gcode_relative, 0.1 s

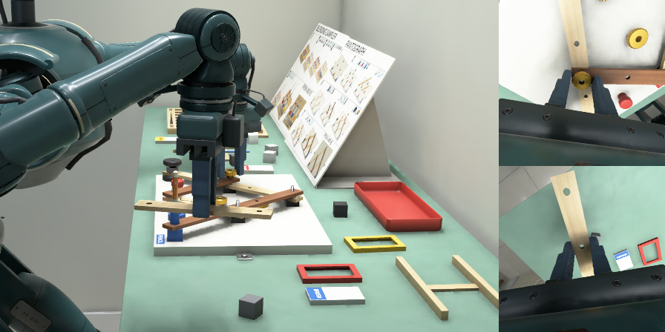R 307 -411 139, -1 -1 -100, 25 97 -1, 24. L 380 123 43, 0 0 -100, -88 -47 0, 32. Base. Camera 260 -1401 442, 10 96 -25, 100 -10 2

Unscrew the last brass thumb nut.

T1 G91 G1 X0.0 Y0.0 Z0.0 A0.0 B0.0 C0.0 S18.6
T2 G91 G1 X0.0 Y0.0 Z0.0 A0.0 B0.0 C10.1 S20.1
